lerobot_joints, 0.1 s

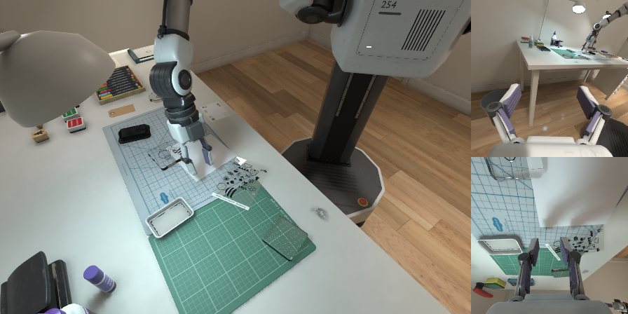R joints 136 46 93 -26 -35 -66, 549 -481 61, 17 22 -96, -79 61 0, 39. L joints 100 36 62 72 -91 44, 637 367 90, 34 -94 -7, -93 -34 14, 96. Torso joints 554. Camera 934 -298 532, -66 -15 -73, -21 98 -1
{"right_j1.pos": 135.9, "right_j2.pos": 45.7, "right_j3.pos": 92.8, "right_j4.pos": -25.9, "right_j5.pos": -34.8, "right_j6.pos": -66.3, "right_grip.pos": 41, "left_j1.pos": 100.2, "left_j2.pos": 35.9, "left_j3.pos": 61.8, "left_j4.pos": 71.5, "left_j5.pos": -91.4, "left_j6.pos": 44.3, "left_grip.pos": 100, "t1.pos": 554.1}

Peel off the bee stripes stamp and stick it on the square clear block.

{"right_j1.pos": 133.1, "right_j2.pos": 40.5, "right_j3.pos": 92.2, "right_j4.pos": -12.7, "right_j5.pos": -34.8, "right_j6.pos": -83.4, "right_grip.pos": 41, "left_j1.pos": 100.1, "left_j2.pos": 36.0, "left_j3.pos": 61.8, "left_j4.pos": 71.5, "left_j5.pos": -91.5, "left_j6.pos": 44.3, "left_grip.pos": 100, "t1.pos": 554.1}
